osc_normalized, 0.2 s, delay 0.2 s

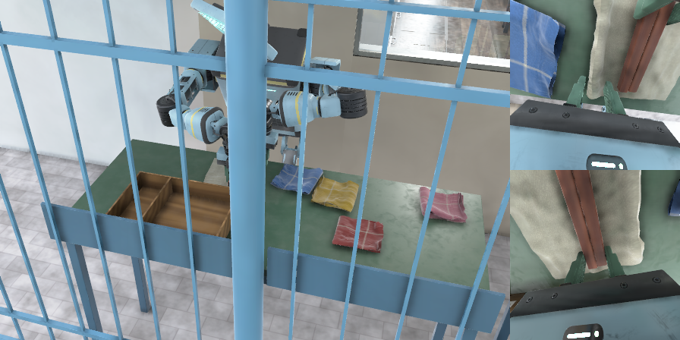R 525 25 31, -3 -1 -100, -5 100 -1, 35. L 406 86 45, 6 -4 -100, -2 -100 4, 34. Base. Camera 2002 533 1170, -79 -23 -58, -28 96 0

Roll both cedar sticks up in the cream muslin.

[-0.002, 0.008, -0.042, -0.001, 0.000, 0.016, 1.00, 0.000, 0.000, 0.000, 0.000, 0.000, 0.000, 0.38, 0.000, 0.000, 0.000]
